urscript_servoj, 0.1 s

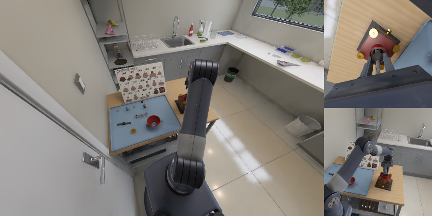R joints 34 54 56 -1 71 104, 542 -327 153, -2 -1 -100, -68 74 1, 31. Torso joints 546. Base. Camera 13 123 748, 60 -24 -76, -38 -93 0
servoj([0.5919, 0.9446, 0.9709, -0.0143, 1.2355, 1.8119])
rq_move(184)
set_torso([0.546])
set_base([0.000, 0.000, 0.0000])

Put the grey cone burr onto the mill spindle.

rq_move(154)
set_base([0.000, 0.000, 0.0003])
